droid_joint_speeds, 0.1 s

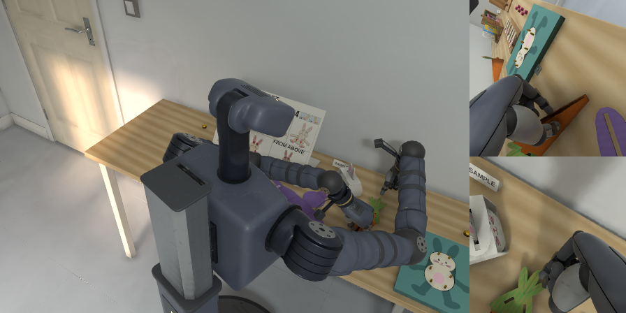R joints 62 23 -46 72 54 -92 25, 628 -149 60, -39 6 -92, 91 18 -37, 0, tips 21 44 80, 18 45 124, 6 44 74, -10 40 66, -23 39 60. L joints 54 3 -72 100 36 -72 -3, 444 -169 29, 33 5 -94, -14 99 0, 4, tips 16 -33 125, 15 -61 126, 6 -43 73, -10 -41 65, -21 -40 59. Torso joints 580. Base. Camera -394 -475 987, 53 57 -63, 73 -68 0

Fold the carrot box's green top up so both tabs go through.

[0.01, -0.19, -0.05, -0.50, -0.09, 0.29, -0.23, 1.00, 0.000, 0.000, 0.000, 0.001, 0.012, 0.005, 0.000, 0.000, 0.000, 0.000, 0.000, 0.000, 0.000, 0.000, 0.000, 0.00, 0.00, 0.00, 0.00, 0.00, 0.00, 0.00, 0.97, 0.000, 0.000, 0.000, 0.000, 0.000, 0.000, 0.000, 0.000, 0.000, 0.000, 0.000, 0.000, 0.000, 0.000, 0.000, 0.000, 0.000, 0.000, 0.00]
